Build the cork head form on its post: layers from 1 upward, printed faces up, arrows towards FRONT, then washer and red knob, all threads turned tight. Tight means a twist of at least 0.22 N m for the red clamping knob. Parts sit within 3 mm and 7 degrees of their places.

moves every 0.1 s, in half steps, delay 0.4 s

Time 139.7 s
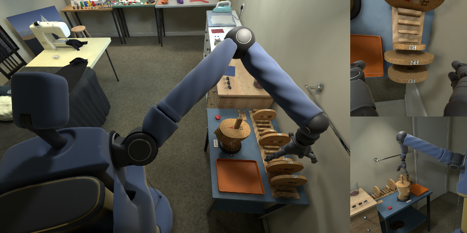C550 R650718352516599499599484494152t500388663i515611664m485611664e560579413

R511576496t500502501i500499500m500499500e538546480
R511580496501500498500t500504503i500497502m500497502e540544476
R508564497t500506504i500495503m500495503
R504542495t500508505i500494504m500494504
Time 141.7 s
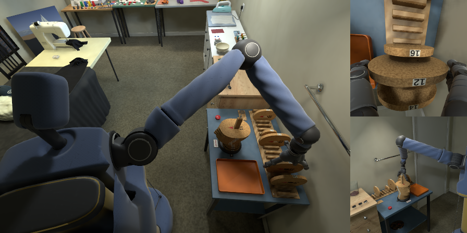C550 R653739352517599499598483494152t500397670i515602672m485603672e568590409

hold
Rt500521509i500486506m500483507
R500494497m500481507
R496478499i500491504m500480508
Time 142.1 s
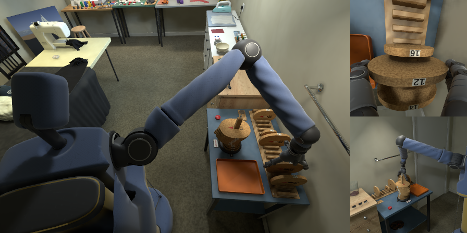C550 R653739352517599499598483494152t500398670i515600672m485601672e568590409

R490456499i500493503
R473422500e471464515
R457394500e456446520
R446374504e444436525
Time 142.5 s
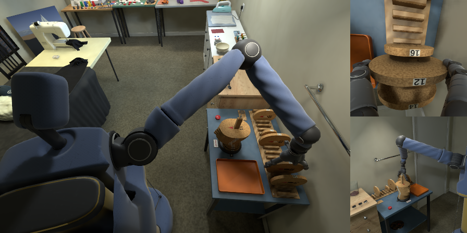C550 R653737352516599499598484494152t500399671i515595675m485602671e568589409

R442368502t500520508m500478509e437436527
R441370512490500502500e419446546
R439374527479500506500e398460570
R445394545468502506500e388478585
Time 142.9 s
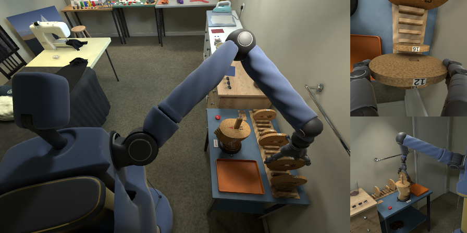C550 R645718353517599499598483494152t500400671i515595675m485602671e557578415

R453422554459502507500i500494502e390512598
R460440558451502507500e394548609
R462446562447502509500
R460446566447502509500
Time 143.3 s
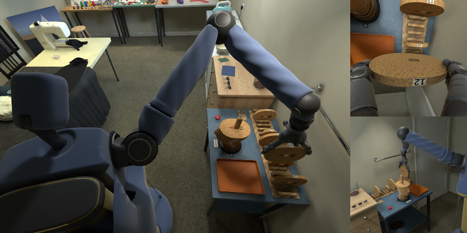C550 R633693358516598487599484495152t500400671i515595674m485602671e535567428

R455450570445500508500m500476509
R449456573441500507500
R443462577439502505500e403628583
R437472581439502505500e403630572
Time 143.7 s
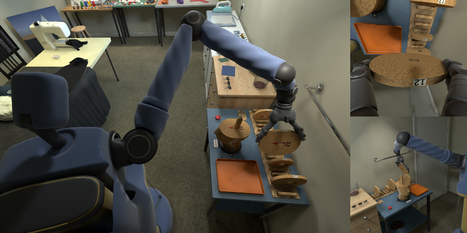C550 R624682370511588453599488499152t500400672i515595674m485602671e512579450

R430482580441500504500i500495502
R424492580442500505500
R422498583442498505500
R419508583444498504500i500496502m500475510
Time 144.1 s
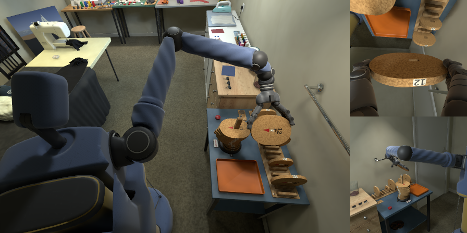C550 R613673386508562422600492504152t500400672i515595674m485602671e489603468

R415516582444498504500
R426516566452498503500
R446514546466498502500
R472506523480500501500
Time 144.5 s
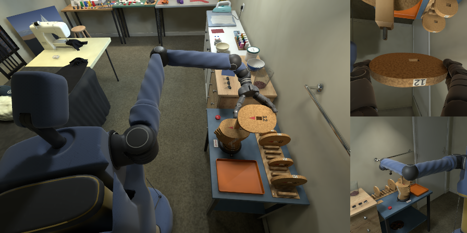C550 R596673403509526404600496508152t500400672i515595674m485602671e466635476

hold
Rm500474510
R498496496
hold
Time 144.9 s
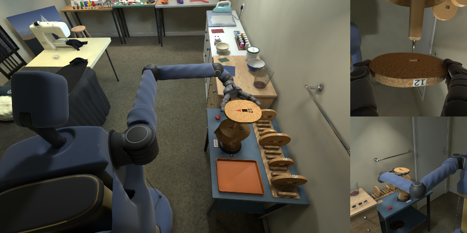C550 R585675413511500401599500511152t500400672i515596674m485602671e453658475

hold
Ri500497501m500473510
R497496497
hold
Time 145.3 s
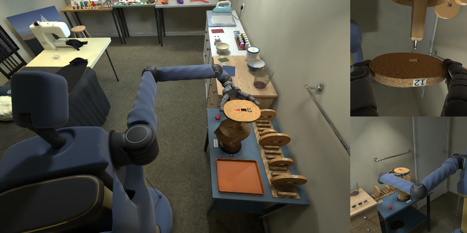C550 R585675413510500401599500510152t500400672i515596674m485602671e453659475

hold
R498496496
Rm500472510
R500508497
R500536500497502500500
R500556500494504500500
R500558500
R500544497i500498501m500471511
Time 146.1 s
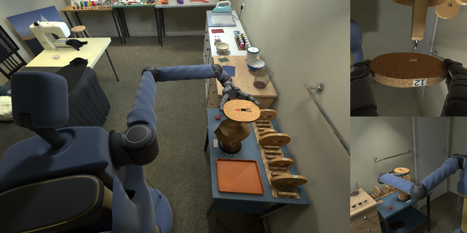C550 R584675413510500400600500510152t500400672i515596674m485602671e453658475

R498526496
R498514496e510488501
R498510499
R498508499
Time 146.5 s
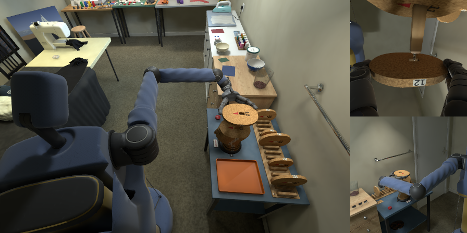C550 R585687414508497400600501508152t500400672i515596674m485602671e457660475

hold
Ri500499501m500470511
hold
hold
